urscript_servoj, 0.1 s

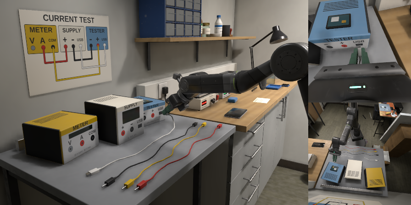R joints 31 39 59 0 33 0, 672 -441 52, 64 -38 -66, -51 -86 0, 11. Torso joints 207. Camera 477 668 369, 21 -95 -24, -98 -22 -2
servoj([0.5372, 0.6850, 1.0294, -0.0018, 0.5766, 0.0042])
rq_move(230)
set_torso([0.207])

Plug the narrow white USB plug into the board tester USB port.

servoj([0.5367, 0.7016, 1.0012, -0.0027, 0.5864, 0.0053])
rq_move(254)
